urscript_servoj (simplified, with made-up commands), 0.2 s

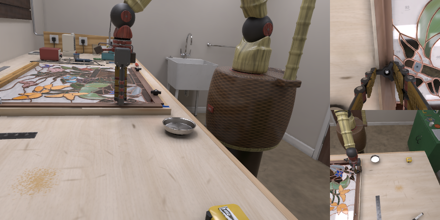R joints -11 26 33 81 0 40 -168, 637 124 966, 0 0 -100, -2 -100 0, 40. Torso joints 324. Camera 701 966 1209, -26 -91 -32, -97 24 9
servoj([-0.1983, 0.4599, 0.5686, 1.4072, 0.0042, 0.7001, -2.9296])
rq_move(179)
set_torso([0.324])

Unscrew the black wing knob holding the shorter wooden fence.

servoj([-0.1991, 0.4608, 0.5680, 1.4061, 0.0037, 0.7023, -2.9277])
rq_move(134)
